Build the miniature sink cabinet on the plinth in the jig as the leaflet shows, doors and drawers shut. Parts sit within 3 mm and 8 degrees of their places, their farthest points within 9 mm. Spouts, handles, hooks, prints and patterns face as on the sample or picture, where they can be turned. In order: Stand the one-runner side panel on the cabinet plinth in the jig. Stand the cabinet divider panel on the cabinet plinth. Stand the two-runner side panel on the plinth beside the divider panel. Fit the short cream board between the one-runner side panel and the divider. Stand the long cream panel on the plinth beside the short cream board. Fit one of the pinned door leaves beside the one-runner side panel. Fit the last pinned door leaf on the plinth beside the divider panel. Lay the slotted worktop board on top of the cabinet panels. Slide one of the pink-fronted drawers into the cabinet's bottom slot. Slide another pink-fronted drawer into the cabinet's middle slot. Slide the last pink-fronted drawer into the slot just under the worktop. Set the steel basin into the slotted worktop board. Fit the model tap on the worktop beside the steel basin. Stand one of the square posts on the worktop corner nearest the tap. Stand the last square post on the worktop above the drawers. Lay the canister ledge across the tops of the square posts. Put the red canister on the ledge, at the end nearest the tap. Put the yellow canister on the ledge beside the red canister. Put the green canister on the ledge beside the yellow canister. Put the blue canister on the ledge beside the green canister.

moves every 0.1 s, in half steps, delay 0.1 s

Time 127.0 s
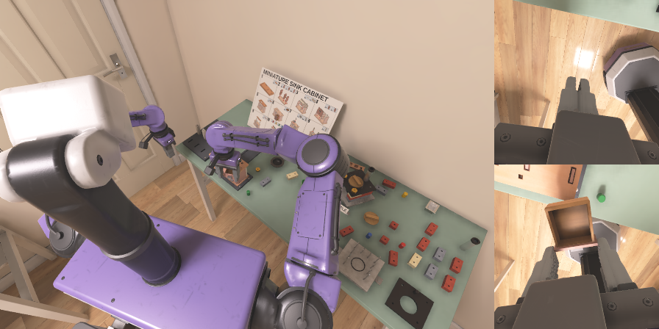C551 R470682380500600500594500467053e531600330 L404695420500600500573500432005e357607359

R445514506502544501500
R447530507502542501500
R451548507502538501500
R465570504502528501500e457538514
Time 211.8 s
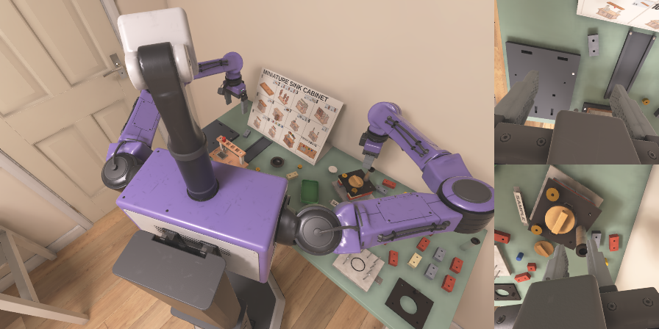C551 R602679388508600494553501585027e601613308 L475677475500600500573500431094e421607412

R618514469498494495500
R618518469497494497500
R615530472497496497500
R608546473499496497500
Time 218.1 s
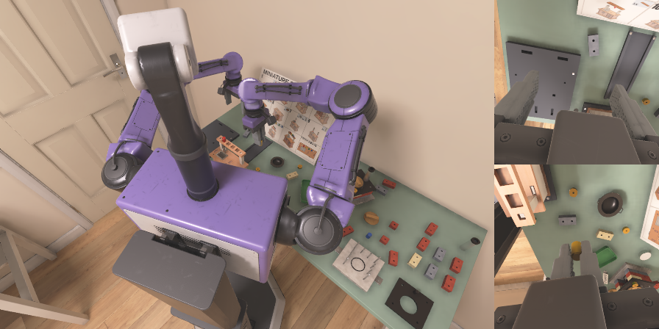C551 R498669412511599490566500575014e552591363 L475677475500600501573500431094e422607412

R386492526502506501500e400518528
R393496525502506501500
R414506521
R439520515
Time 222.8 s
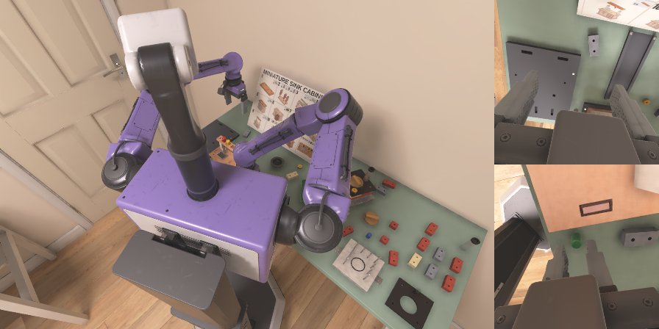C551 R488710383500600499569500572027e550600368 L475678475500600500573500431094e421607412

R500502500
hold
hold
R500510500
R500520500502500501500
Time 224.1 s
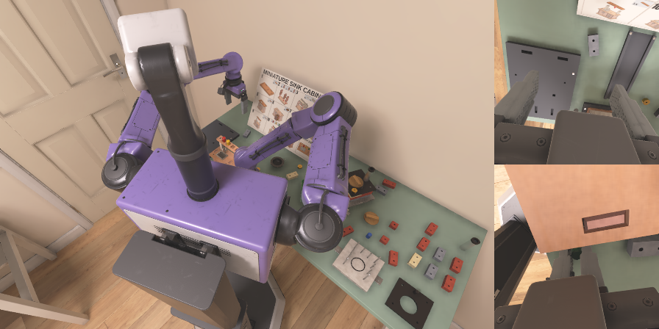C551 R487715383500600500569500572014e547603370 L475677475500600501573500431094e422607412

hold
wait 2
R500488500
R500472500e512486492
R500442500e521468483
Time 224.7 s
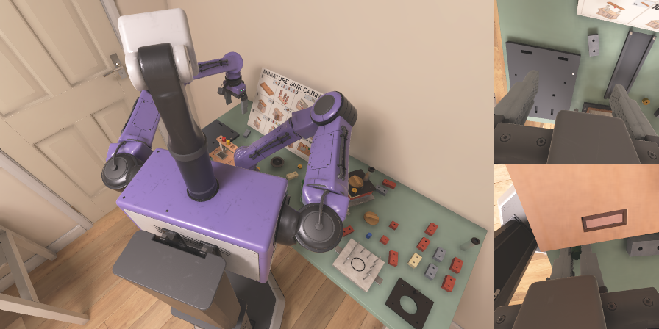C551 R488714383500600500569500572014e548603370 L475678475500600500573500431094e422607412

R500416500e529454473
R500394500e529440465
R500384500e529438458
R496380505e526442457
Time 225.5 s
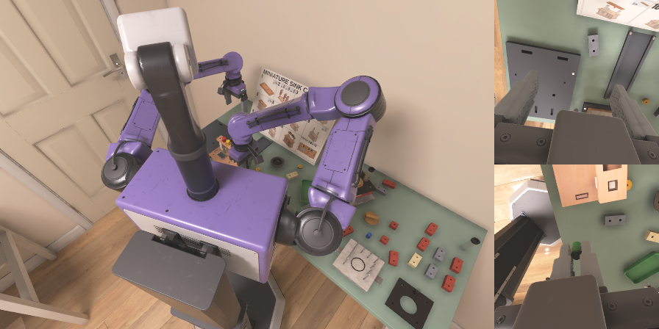C551 R486677387500600501569500572014e556585358 L475677475500600501573500431094e422607412

R456452596
R453470602500502500500
R456480596
R464498578e451534533
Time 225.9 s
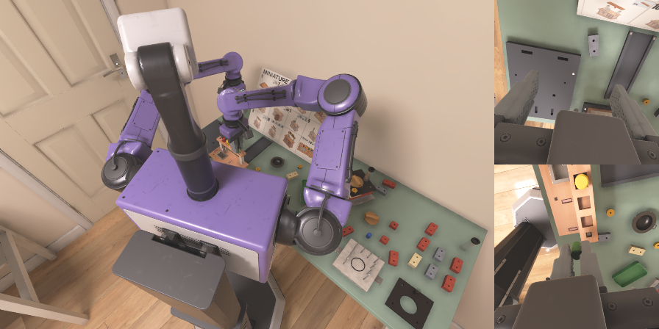C551 R478668405500600499569500572014e547586362 L475678475500600501573500431094e422607412

R474514554
R486528531
R494532515
R498522504
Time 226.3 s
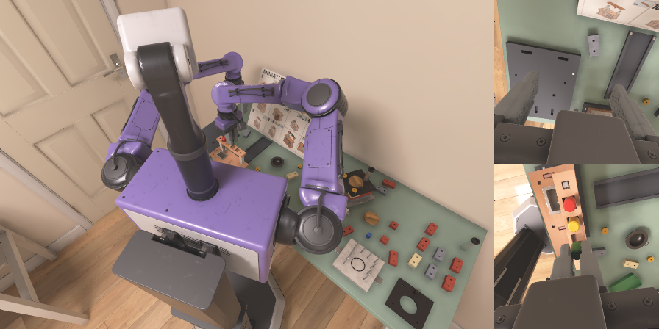C551 R474671414500600500570500572014e539592367 L475678475500600501573500431094e422607412

hold
R501502498
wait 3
R500504500
R500508500
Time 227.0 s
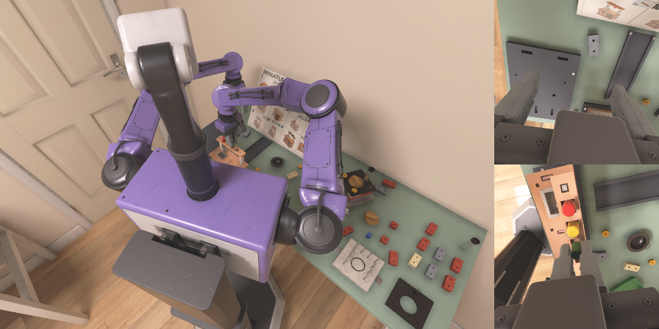C551 R473673414500600500570500572014e539593368 L475678475500600500573500431094e422607412

R501512498
R501512498
R500512500
R500510500
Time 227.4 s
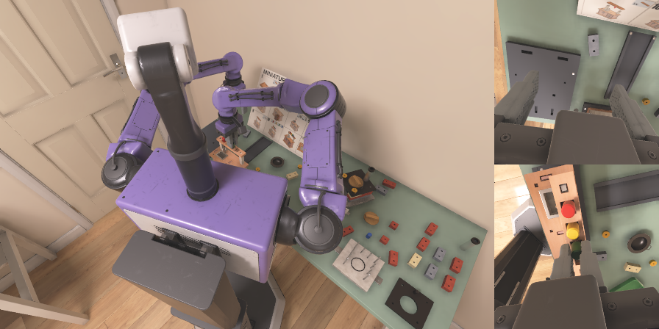C551 R474675414500600500570500572014e539594368 L475677475500600500573500431094e422607412

R500506500
hold
hold
hold
R500500500500500500510
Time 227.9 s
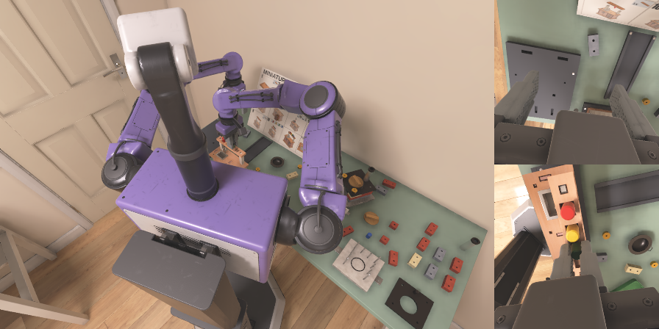C551 R474676414500600500570500572014e539594369 L475677475500600501573500431094e422607412

hold
hold
hold
R500498500
R500486500
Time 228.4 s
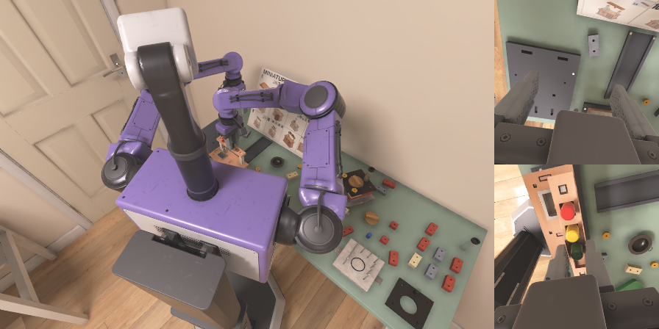C551 R474676414500600500570500572024e539594369 L475677475500600500573500431094e422607412

R501474498
R506460496
R517456492e523482486
R538470484
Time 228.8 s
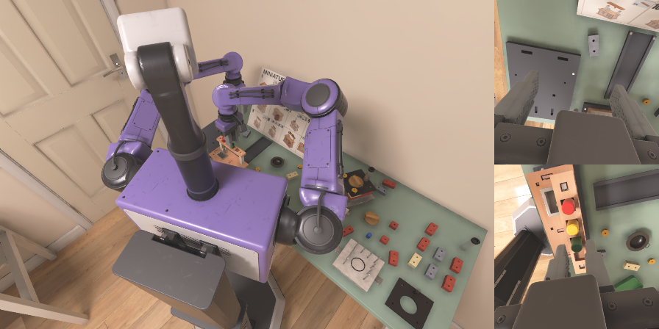C551 R474671414500600500570500572024e539592367 L475678475500600500573500431094e422607412

R559492476
R583514464
R597524458e590494463
R608530449e599502458
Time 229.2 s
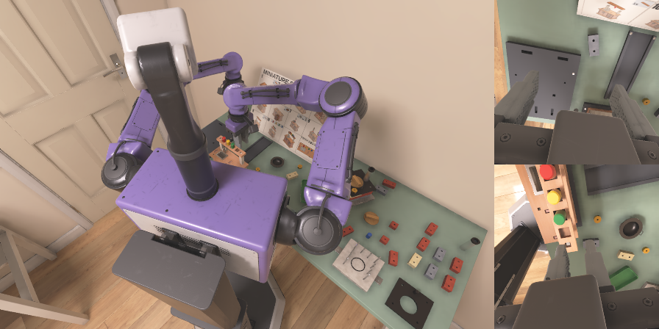C551 R486670409500600501570500572024e549589363 L475678475500600500573500431094e422607412

R608530447500498500503
R609530445
R607530444498500499500e590512439
R606530444
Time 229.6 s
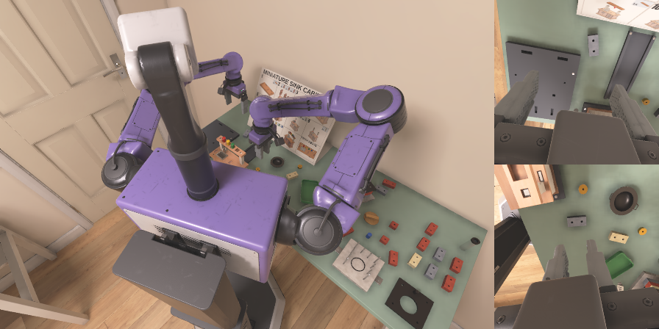C551 R506676399499600501569500572027e567589354 L475677475500600500573500431094e422607412

R606532442
R606532442e582526418
R605532439e579534410
R606530437e574542401
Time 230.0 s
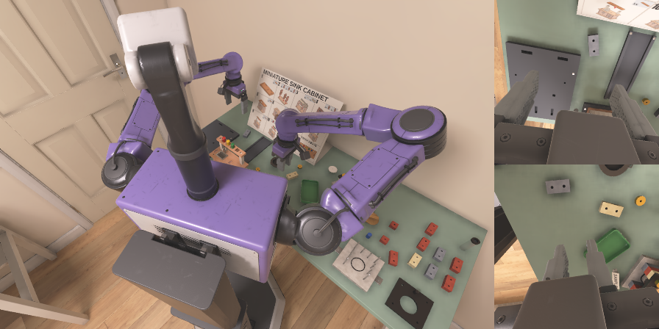C551 R525681389499600501570500572027e583593340 L475678475500600500573500431094e421607412

R604530437e566546394
R604530437e560556384
R603532434
R602532431
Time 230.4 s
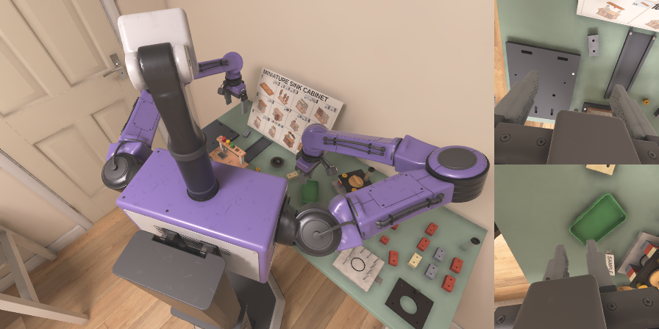C551 R544687377499600501569500572027e596602320 L475678475500600500573500431094e422607412

R600532430
R599530430
R597530429e479654349
R596532426
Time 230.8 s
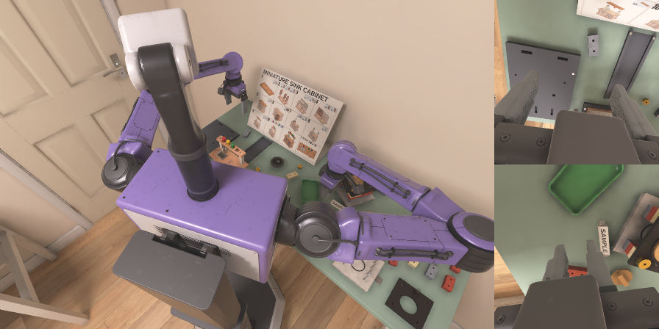C551 R562692364499600501569500572027e601620293 L475677475500600500573500431094e422607412

R598534425497498497500
R597534423
R598532421
R594532419e418560423
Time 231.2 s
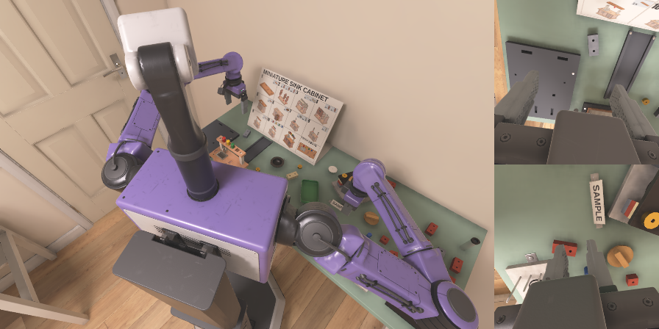C551 R579698351499600501569500573027e589646269 L475677475500600500573500431094e422607412

R588532423e425550441
R572538435e441540461
R554542452e456530476
R532544472
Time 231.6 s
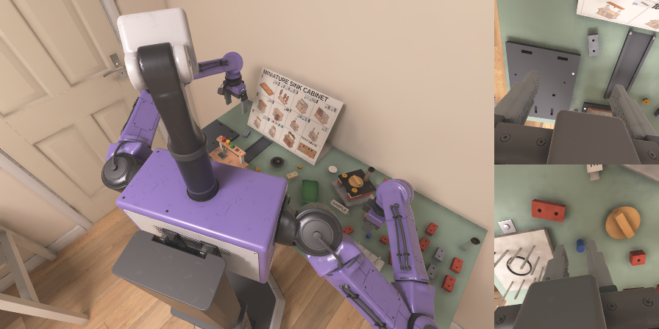C551 R594704338499600501569500573027e575657257 L475677475500600501573500431094e422607412

R516538488e489504495
R506524496
hold
hold
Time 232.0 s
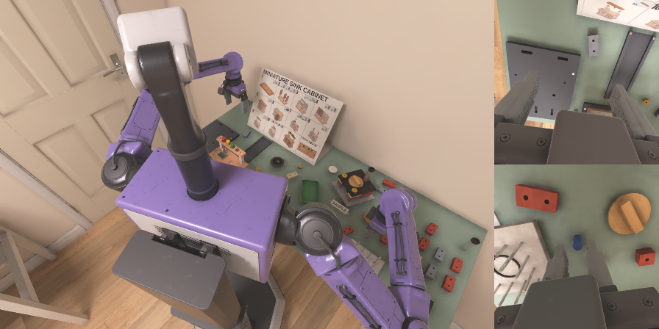C551 R597711335500600500569500573027e572659255 L475677475500600500573500431094e422607412

hold
R499510502
R498520504
R501526503
R502524501
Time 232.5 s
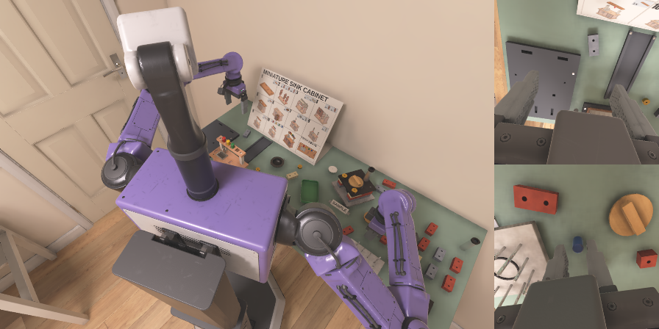C551 R597712335500600500569500573027e572659255 L475677475500600501573500431094e422607412

R500516500
hold
hold
R500500500500500500473
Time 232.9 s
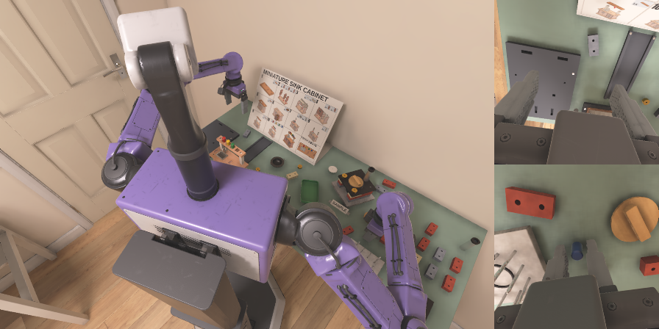C551 R597716336500600500569500573027e572660256 L475677475500600501573500431094e422607412

hold
hold
hold
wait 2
R500488500
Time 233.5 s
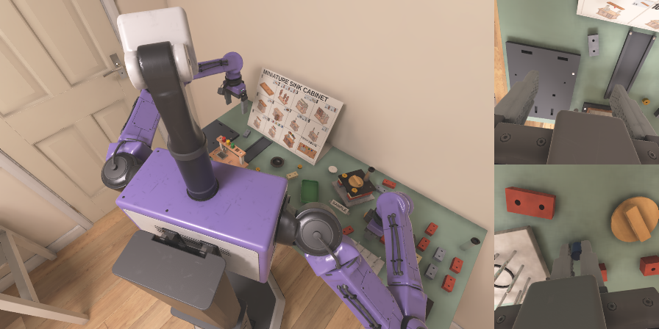C551 R597716336500600500569500573014e572660256 L475677475500600501573500431094e422607412

R497472503e506492501
R486454511e518484504
R472442523e530476511
R451446542e546468525
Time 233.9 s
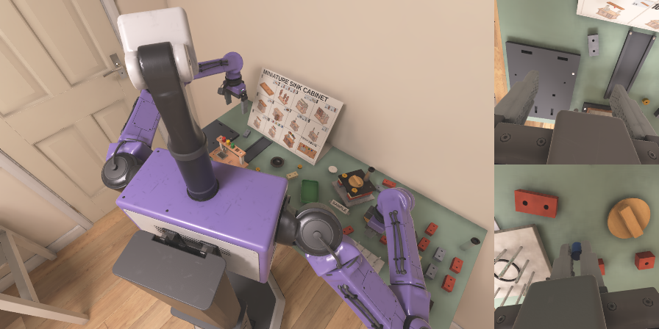C551 R596710337500600500569500573014e573658256 L475678475500600501573500431094e422607412

R430454559e561460544
R416464572e574452565
R409466578e581440579
R405466578e583424595
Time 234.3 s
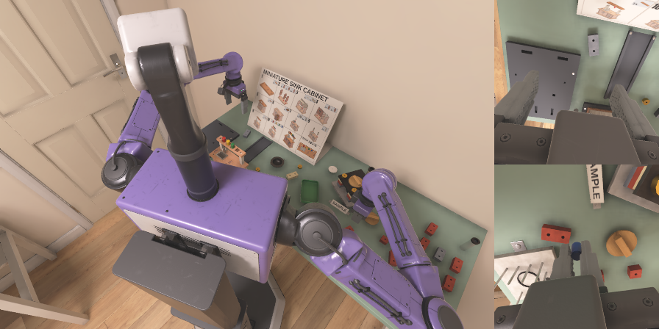C551 R583702348501600500569500573014e583651262 L475677475500600501573500431094e422607412

R403466576e580392616
R402464573
R403464571501502503500
R401464570
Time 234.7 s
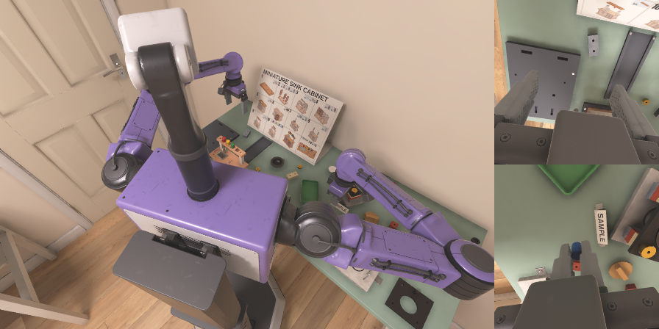C551 R565695362501600499569500573014e599631284 L475677475500600501573500431094e422607412

R400466570e483362652
R398466569e463396645
R396466568e454422630
R395466565e442436621
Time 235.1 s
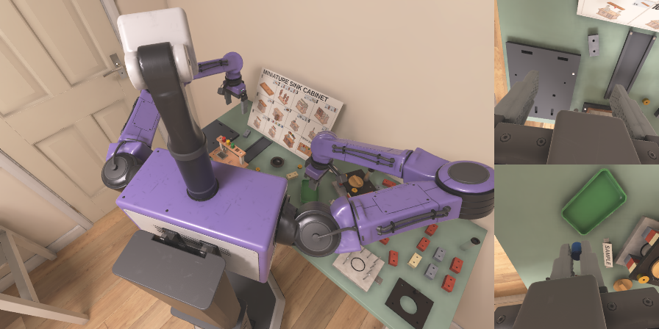C551 R547689374501600499569500572014e598604312 L475678475500600501573500431094e422607412

R393464564e436448612
R393464564502500501500e429456602
R392464562e424464593
R391466559e421470585
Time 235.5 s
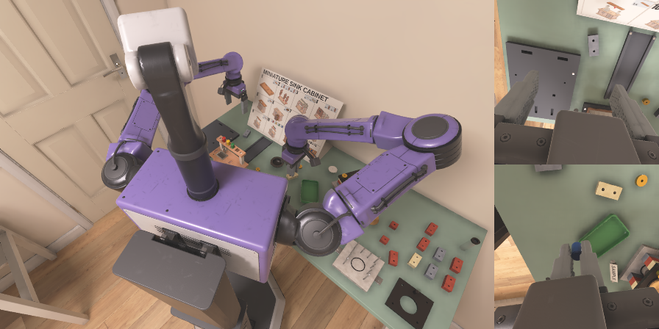C551 R528683386501600499569500572014e586593334 L475678475500600501573500431094e422607412

R391464559e418476578
R390464557e417482570
R390464557e414486563
R388464556e412490557
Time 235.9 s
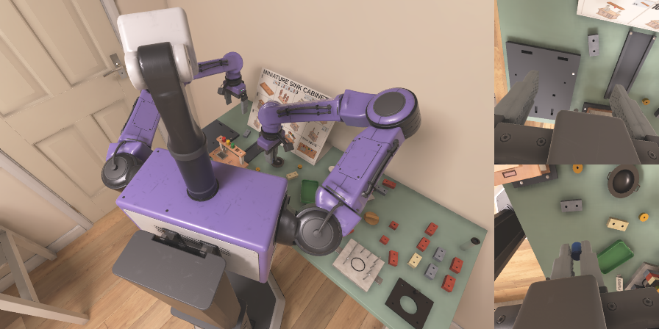C551 R508676396501600499569500572014e571588349 L475677475500600501573500431094e422607412

R387464553e410494550
R391466548e411498544
R400470544e417502536
R421486535e433508529
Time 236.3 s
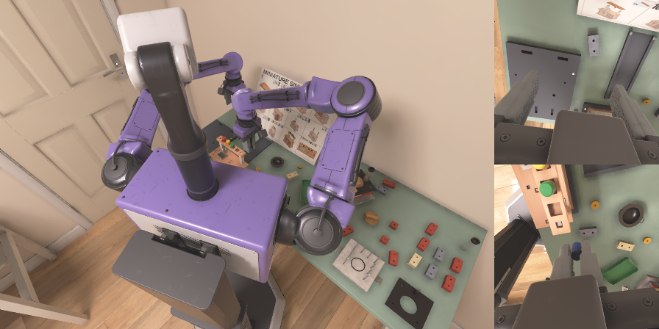C551 R488670406501600499569500572014e554586360 L475678475500600500573500431094e422607412

R443504525
R469522517
R487528510
R498520504
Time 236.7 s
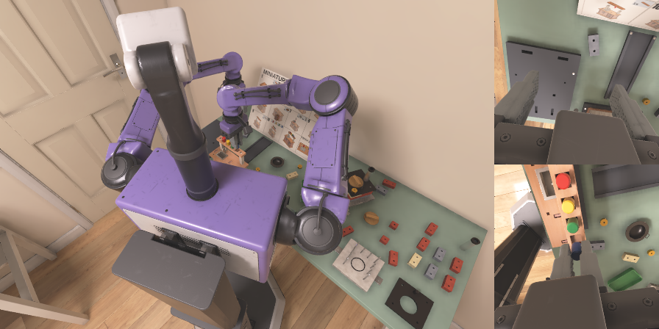C551 R478672410501600499569500572014e543588365 L475677475500600501573500431094e422607412

hold
R500502500
hold
hold
R500500500
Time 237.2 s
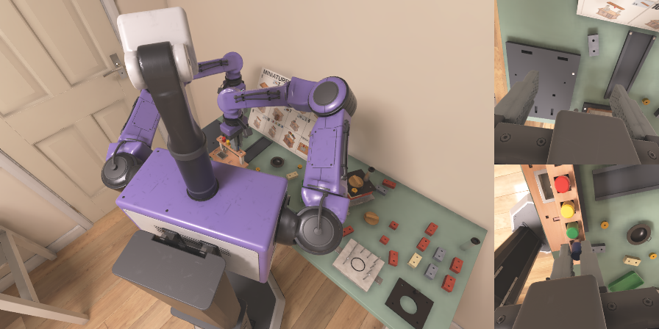C551 R478674410500600500569500572014e543589365 L475677475500600501573500431094e422607412

R500504500501500503500
R499508497
R501510498
R501510498
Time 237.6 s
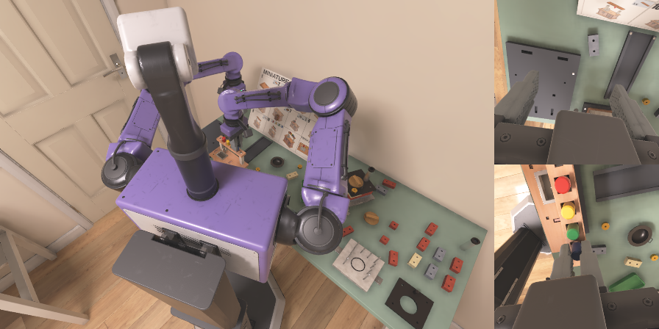C551 R478675410499600500569501572014e543590365 L475677475500600500573500431094e422607412

R500510500
R498508499
R500506500
R500502500
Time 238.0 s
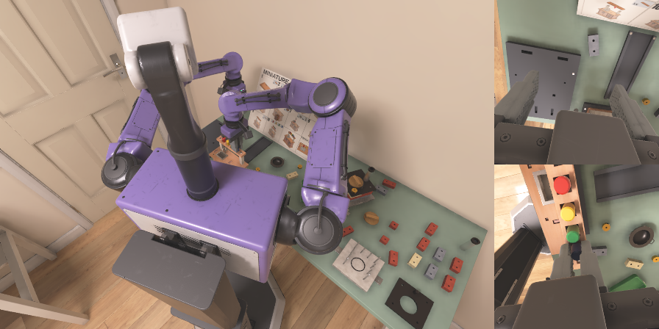C551 R478676410499600500569501572014e543590366 L475678475500600500573500431094e422607412

hold
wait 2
R500500500500500500510
R500500500500500500509
R500498500
